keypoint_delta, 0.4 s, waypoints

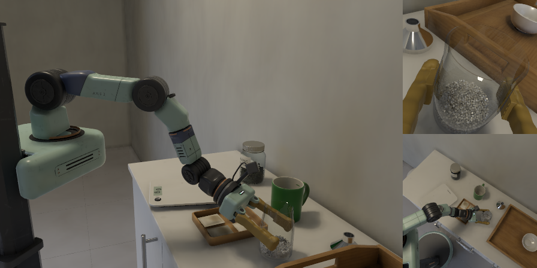R 160 375 591, 76 38 -53, -58 0 -82, 67. Camera 439, 0 27 96, 100 -1 0

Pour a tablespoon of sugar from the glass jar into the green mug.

R509461516495504502514491511
